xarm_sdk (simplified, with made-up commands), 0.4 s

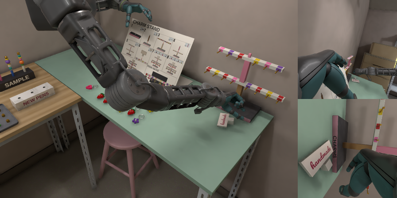R 679 -180 71, 76 -33 -56, 41 91 0, 27, tips 15 18 124, 15 75 125, 6 44 74, -10 40 66. L 242 254 311, 15 -84 -52, -92 7 -38, 96, tips 15 12 123, 21 -106 124, 4 -106 125, -13 -107 122. Base. Camera 274 -923 724, 2 79 -61, 100 -2 0
right.set_servo_cartesian([679.5, -180.1, 70.9, 179.7, 56.0, 155.9])
right.set_gripper_position(235)
right.move_thumb(15.2, 18.0, 124.1)
right.move_index(15.2, 75.4, 125.2)
right.move_middle(6.2, 43.7, 74.4)
right.move_ring(-9.9, 40.3, 65.7)
left.set_servo_cartesian([242.0, 253.6, 310.5, -144.0, -49.9, -123.5])
left.set_gripper_position(850)
left.move_thumb(15.1, 12.0, 123.1)
left.move_index(21.1, -105.7, 124.2)
left.move_middle(4.0, -106.2, 125.3)
left.move_ring(-12.5, -106.9, 121.5)
base.move(0.0, 0.0, 0.0)

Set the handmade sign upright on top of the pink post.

right.set_servo_cartesian([647.5, -166.5, 36.3, 179.8, 55.9, 156.4])
right.set_gripper_position(237)
right.move_thumb(15.1, 17.5, 124.1)
right.move_index(15.2, 75.5, 125.2)
right.move_middle(6.1, 44.0, 74.0)
right.move_ring(-9.9, 40.3, 65.6)
left.set_servo_cartesian([241.9, 253.6, 310.6, -144.0, -49.9, -123.5])
base.move(-0.1, -0.1, 0.0)
